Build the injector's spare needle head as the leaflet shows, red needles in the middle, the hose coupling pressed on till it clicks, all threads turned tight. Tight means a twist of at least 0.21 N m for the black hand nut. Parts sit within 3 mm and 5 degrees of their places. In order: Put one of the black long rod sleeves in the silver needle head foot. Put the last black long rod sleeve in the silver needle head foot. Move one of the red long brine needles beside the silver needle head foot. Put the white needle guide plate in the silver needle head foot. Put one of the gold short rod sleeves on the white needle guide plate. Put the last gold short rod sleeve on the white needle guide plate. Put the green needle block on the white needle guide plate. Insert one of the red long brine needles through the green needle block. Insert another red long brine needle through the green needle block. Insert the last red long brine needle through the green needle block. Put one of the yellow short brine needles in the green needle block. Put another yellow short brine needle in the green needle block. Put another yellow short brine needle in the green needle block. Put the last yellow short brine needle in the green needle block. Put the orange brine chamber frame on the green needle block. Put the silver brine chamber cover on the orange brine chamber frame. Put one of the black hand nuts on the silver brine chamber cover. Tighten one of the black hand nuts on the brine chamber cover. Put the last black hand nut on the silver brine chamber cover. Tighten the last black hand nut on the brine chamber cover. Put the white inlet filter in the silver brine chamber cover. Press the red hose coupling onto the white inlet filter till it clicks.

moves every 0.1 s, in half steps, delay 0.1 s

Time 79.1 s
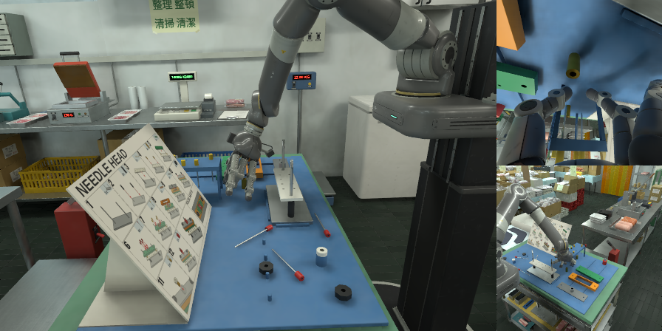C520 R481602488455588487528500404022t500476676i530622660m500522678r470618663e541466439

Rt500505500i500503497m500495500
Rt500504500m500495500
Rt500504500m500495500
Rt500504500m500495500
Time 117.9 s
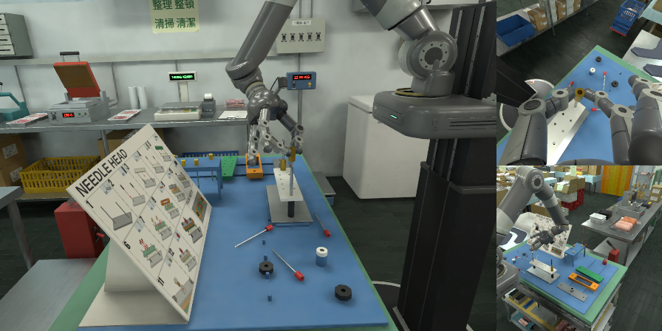C520 R525560442542564435419493441012t500482675i530595676m500517678r470608670e556437489

R501502502
hold
hold
R500508500
R500520500
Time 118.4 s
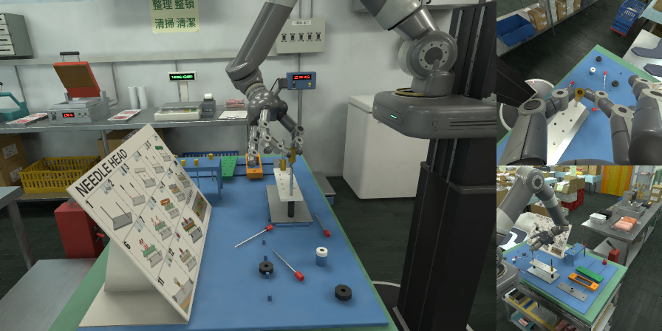C520 R525561442542564435419493441012t500482675i530595676m500517678r470608670e555437489

R499540498t500506498i500499500m500486494
R497554499
R500562500
R500562500
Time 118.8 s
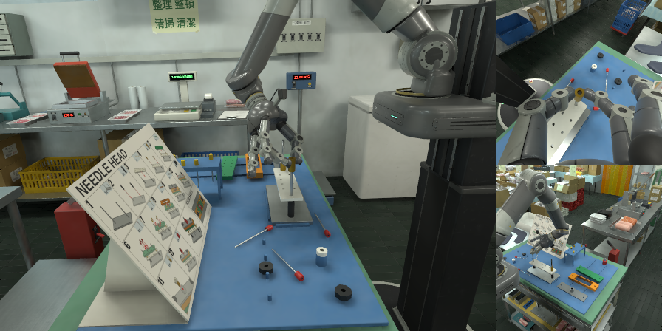C520 R525569442542564435419493441012t500481675i530594676m500516677r470608670e550442489

R500558500
R500550500e475534509
R501534502e484522508
R501518502
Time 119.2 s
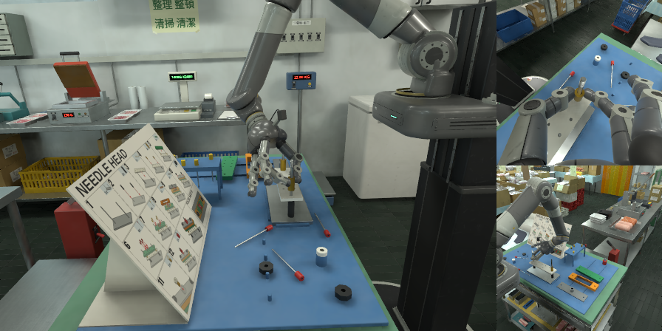C520 R525581441542564435419494441012t500481675i530594676m500516677r470608670e543451490

hold
R500502500
hold
hold
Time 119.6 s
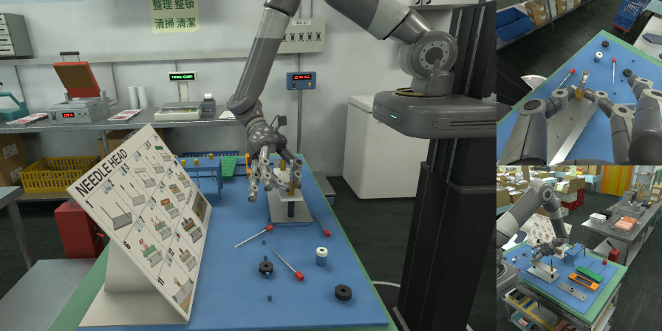C520 R525584442542564435419493441012t500481675i530594676m500516677r470608670e542452491

Rt500505499m500490496
Rt500502500m500497499
Rt500499500m500501500
Rt500498500m500502500
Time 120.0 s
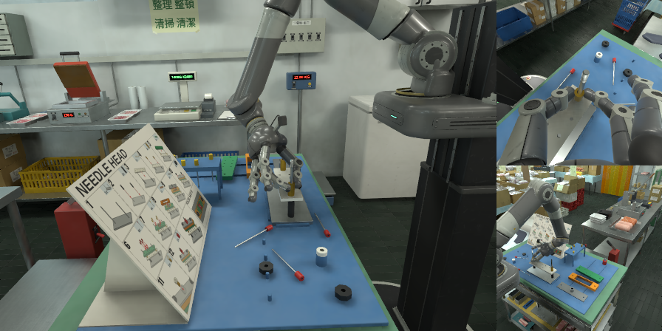C520 R525584442542564435419493441014t500480676i530594676m500517678r470608670e542452491

Rt500497500m500503500
Rt500497500m500503500
Ri500502499r500501499
Rt500498500i500513493m500502500r500507495
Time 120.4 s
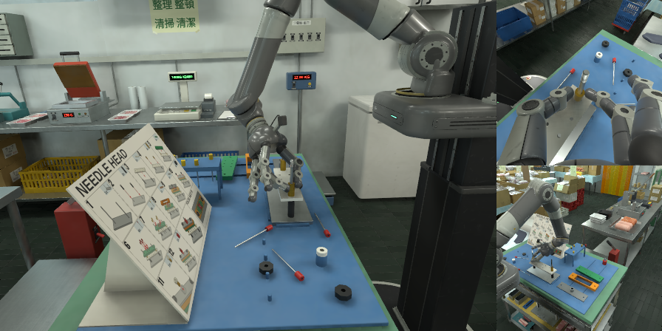C520 R525584442542564435419493441020t500478676i530594676m500521678r470608670e542452491

Rt500498500i500517491m500502500r500510493
Ri500521488r500510492
Ri500514491r500509492
Rt500499500i500512491r500509492
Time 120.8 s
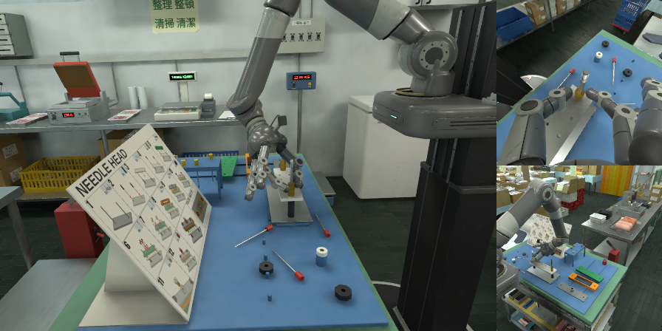C520 R525584442542564435419493441024t500476676i530615665m500523678r470616664e542452491

Ri500507494r500508493
Ri500505495
R500498500
R500490500r500505496
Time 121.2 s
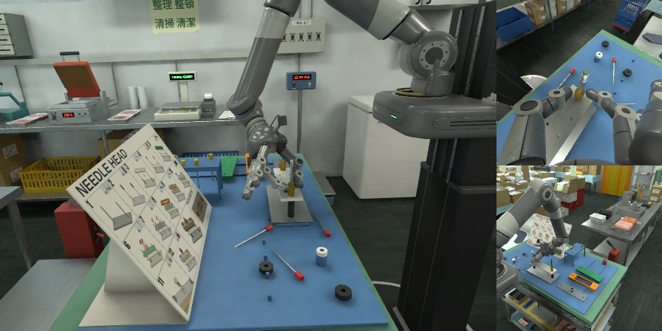C520 R525584442542564435419493441025t500475676i530623658m500523678r470621660e542452491

R500480500
R500460500r500503497
R502444499i500501500
R500434500
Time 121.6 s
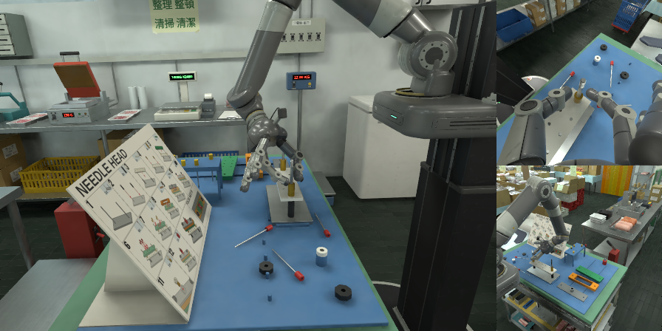C520 R525577442541564435419493442025t500475676i530624657m500523678r470625657e544449490

R500434500499500498500
R500440500
R500450500
R500464500
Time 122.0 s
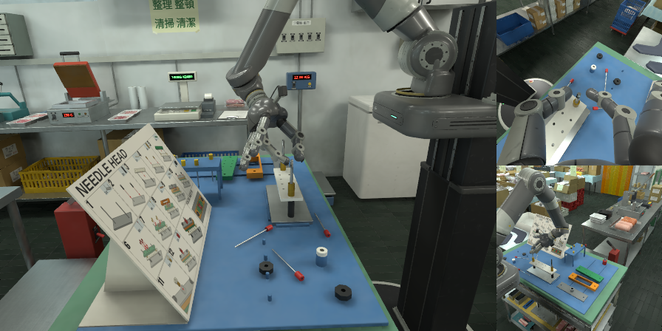C520 R525564442541564435419493442025t500475676i530625657m500523678r470625657e552440489

R500478500
hold
R500498500
hold
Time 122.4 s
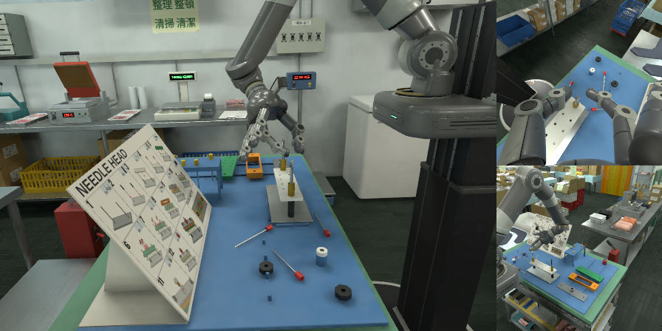C520 R525560442542564435419493442025t500475676i530625657m500523678r470625657e556437488

hold
Rt500496501i500498501m500504501r500498501
Rt500481506i500490508m500520505r500490508
Rt500456506i500481514m500540506r500479515
Rt500441500i500472517m500557500r500474517
Rt500450495i500475514m500543496r500475514
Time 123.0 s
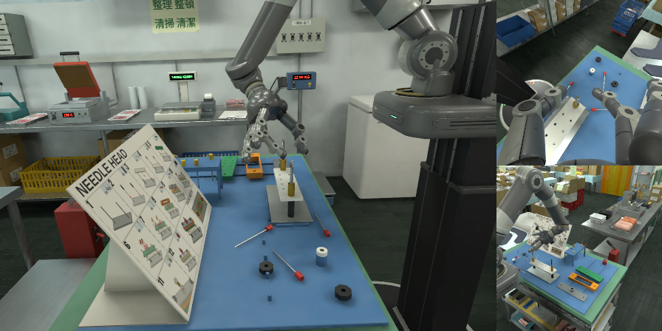C520 R525560442542564435419493442062t500457682i530616664m500543683r470615664e555437488

Rt500470493m500528494
Rt500486495
Rm500506498
hold
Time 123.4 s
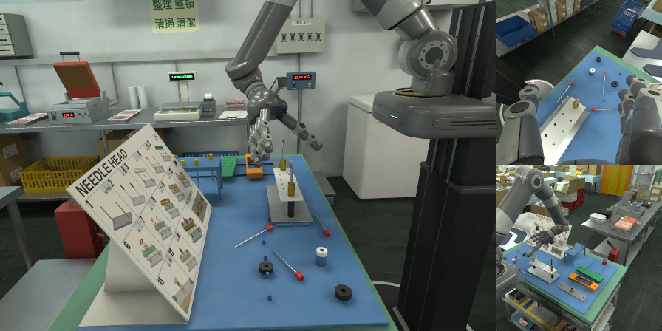C520 R525560442542564435419494442152t500410677i530592678m500588679r470591678e555437488

R496498508503502501500t500507499i500491500m500493499r500491500e506498508
R488494522506504501500t500512500i500488500m500489500r500488500
R476488550509508506500t500510499i500489499m500489499r500489499
R460482577516514509500t500508498i500490499m500489499r500490499
